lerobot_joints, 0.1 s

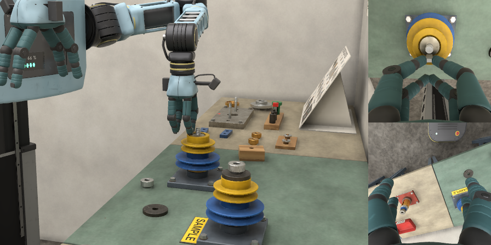R joints -14 132 39 122 -46 82 140, 355 -207 1172, 0 0 -100, 0 100 0, 112, tips 19 -66 131, 19 66 131, -19 66 131, -19 -66 131. L joints 113 67 -117 134 -89 81 -4, 352 224 993, 1 3 -100, 34 -94 -2, 4, tips 19 10 131, 19 -11 131, -19 -6 130, -19 5 130. Torso joints 739. Base. Camera 1060 -793 1302, -55 80 -23, 82 57 1
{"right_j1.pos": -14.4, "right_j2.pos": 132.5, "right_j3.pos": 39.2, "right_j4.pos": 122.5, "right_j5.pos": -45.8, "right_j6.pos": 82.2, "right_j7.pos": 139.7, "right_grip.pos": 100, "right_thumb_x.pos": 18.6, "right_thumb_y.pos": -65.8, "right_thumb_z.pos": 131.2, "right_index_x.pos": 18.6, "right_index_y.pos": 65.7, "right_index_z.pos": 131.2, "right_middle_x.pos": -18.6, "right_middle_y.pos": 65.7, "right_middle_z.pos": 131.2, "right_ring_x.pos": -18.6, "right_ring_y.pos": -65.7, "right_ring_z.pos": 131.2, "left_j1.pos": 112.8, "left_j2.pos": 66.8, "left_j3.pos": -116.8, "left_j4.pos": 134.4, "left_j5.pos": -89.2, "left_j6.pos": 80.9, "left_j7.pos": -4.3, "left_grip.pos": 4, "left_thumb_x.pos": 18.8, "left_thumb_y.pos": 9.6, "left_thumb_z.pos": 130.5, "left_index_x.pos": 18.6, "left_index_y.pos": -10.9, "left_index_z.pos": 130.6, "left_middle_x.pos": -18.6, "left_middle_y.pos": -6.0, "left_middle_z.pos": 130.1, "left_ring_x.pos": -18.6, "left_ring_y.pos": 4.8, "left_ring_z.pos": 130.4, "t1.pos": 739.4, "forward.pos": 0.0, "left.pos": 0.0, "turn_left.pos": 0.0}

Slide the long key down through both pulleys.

{"right_j1.pos": -14.4, "right_j2.pos": 132.5, "right_j3.pos": 39.2, "right_j4.pos": 122.4, "right_j5.pos": -45.7, "right_j6.pos": 82.3, "right_j7.pos": 139.7, "right_grip.pos": 100, "right_thumb_x.pos": 18.6, "right_thumb_y.pos": -65.8, "right_thumb_z.pos": 131.2, "right_index_x.pos": 18.6, "right_index_y.pos": 65.7, "right_index_z.pos": 131.2, "right_middle_x.pos": -18.6, "right_middle_y.pos": 65.7, "right_middle_z.pos": 131.2, "right_ring_x.pos": -18.6, "right_ring_y.pos": -65.7, "right_ring_z.pos": 131.2, "left_j1.pos": 112.7, "left_j2.pos": 66.8, "left_j3.pos": -116.9, "left_j4.pos": 134.4, "left_j5.pos": -89.3, "left_j6.pos": 80.9, "left_j7.pos": -4.3, "left_grip.pos": 6, "left_thumb_x.pos": 18.8, "left_thumb_y.pos": 21.6, "left_thumb_z.pos": 134.5, "left_index_x.pos": 18.6, "left_index_y.pos": -16.9, "left_index_z.pos": 132.6, "left_middle_x.pos": -18.6, "left_middle_y.pos": -15.0, "left_middle_z.pos": 133.1, "left_ring_x.pos": -18.6, "left_ring_y.pos": 13.8, "left_ring_z.pos": 133.4, "t1.pos": 739.3, "forward.pos": 0.0, "left.pos": 0.0, "turn_left.pos": 0.0}
